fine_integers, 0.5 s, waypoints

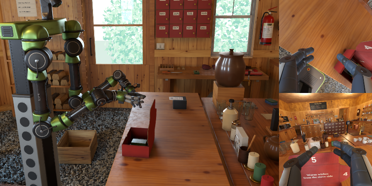R 578 -57 1157, 100 -1 -7, -1 -100 0, 40, tips 0 -29 145, 12 28 147, -12 28 146. L 492 262 996, 41 7 -91, 57 -80 19, 60, tips 0 39 145, 12 -38 147, -12 -38 147. Base. Camera 834 -1498 1650, -18 94 -30, 98 18 -1
57838,-5726,115717,22919,-59,21380,3989,0,-2915,14542,1152,2767,14674,-1152,2801,14644,49167,26166,99564,28455,9661,6562,6003,0,3892,14548,1152,-3800,14678,-1152,-3842,14664,0,0,0

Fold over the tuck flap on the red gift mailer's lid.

65141,-1442,113165,22746,15,21626,3941,0,-2920,14538,1151,2794,14680,-1152,2781,14646,49175,26103,99574,28461,9657,6565,6028,0,3834,14551,1152,-3804,14682,-1152,-3864,14659,16,63,5
